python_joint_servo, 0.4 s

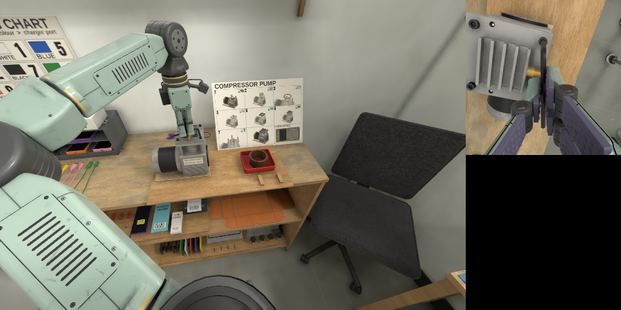R joints -54 115 78 90 65 101 38, 730 37 230, 0 0 -100, -98 -19 0, 4. Torso joints 617. Base. Head -11 42. Camera 238 -16 552, 72 -15 -67, -20 -98 0
arm.servo_j([-0.940, 2.001, 1.362, 1.563, 1.133, 1.768, 0.666])
arm.gripper.move(0.004)
torso.move(0.617)
base.move(0.000, 0.000, 0.000)
head.move(-0.198, 0.739)

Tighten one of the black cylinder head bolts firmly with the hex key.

arm.servo_j([-0.944, 1.990, 1.370, 1.579, 1.142, 1.754, 0.661])
arm.gripper.move(0.000)
